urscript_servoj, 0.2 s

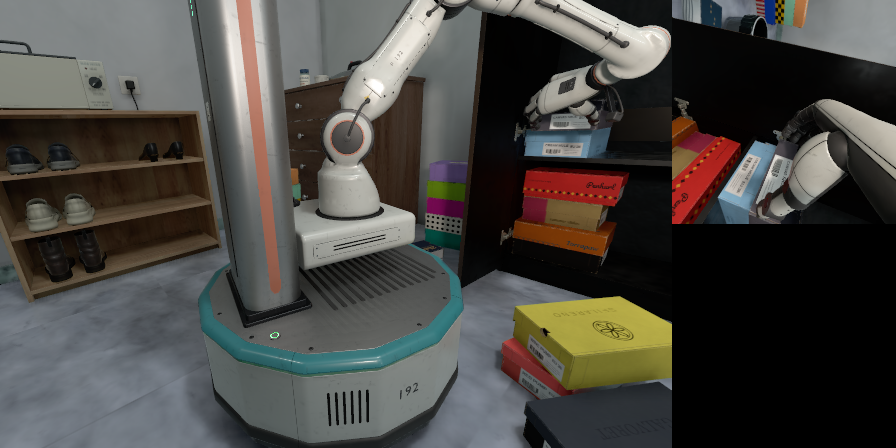R joints 29 31 85 41 98 142, 743 -93 603, 84 32 -44, -36 93 -1, 116, tips 21 -8 176, 30 130 178, 6 130 178, -17 130 172, -39 130 154. Torso joints 6. Base. Camera -289 -635 614, 42 86 -31, 89 -45 -4
servoj([0.5145, 0.5353, 1.4762, 0.7130, 1.7150, 2.4794])
rq_move(37)
set_thumb([0.021, -0.008, 0.176])
set_index([0.030, 0.130, 0.178])
set_middle([0.006, 0.130, 0.178])
set_ring([-0.017, 0.130, 0.172])
set_little([-0.039, 0.130, 0.154])
set_torso([0.006])
set_base([0.000, 0.000, 0.0000])

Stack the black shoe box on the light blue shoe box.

servoj([0.5089, 0.5412, 1.4640, 0.7161, 1.7101, 2.4898])
rq_move(56)
set_thumb([0.021, -0.001, 0.176])
set_index([0.030, 0.128, 0.178])
set_middle([0.006, 0.128, 0.178])
set_ring([-0.017, 0.129, 0.172])
set_little([-0.040, 0.132, 0.154])
set_base([0.000, 0.000, -0.0001])
